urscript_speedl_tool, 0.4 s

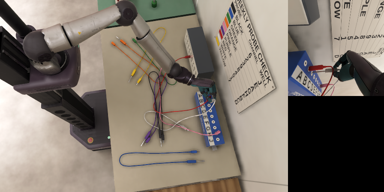R 283 1017 333, 41 52 -75, 89 -42 20, 0, tips 7 36 124, 16 57 126, 7 45 62, -10 43 56, -22 42 51. Base. Camera 1168, -5 94 33, 100 5 0

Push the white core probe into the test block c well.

speedl(in_tool([0.014, -0.008, 0.006, 0.00, 0.00, 0.00]), a=5)
rq_move(254)
set_thumb([-0.003, -0.013, 0.008])
set_index([-0.003, 0.015, 0.007])
set_middle([0.000, 0.000, 0.000])
set_ring([0.000, 0.000, 0.000])
set_little([0.000, 0.000, 0.000])
set_base([0.000, 0.000, 0.000])
